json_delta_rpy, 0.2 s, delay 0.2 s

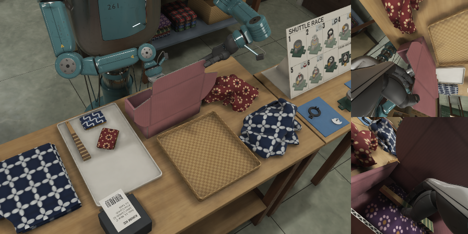R 470 5 39, 9 0 -100, 99 6 9, 12, tips 15 33 124, 21 58 125, 4 61 125. L 536 102 258, 16 -98 -10, 66 3 75, 32, tips 15 -23 124, 21 -70 125, 4 -70 125. Base. Camera 1192 -489 1012, -51 39 -76, 53 84 7

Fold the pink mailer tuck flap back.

{"right": {"position": {"x": 0.2, "y": 0.0, "z": -0.7}, "grip": 0.00}, "left": {"position": {"x": -0.1, "y": -0.8, "z": -0.4}}}
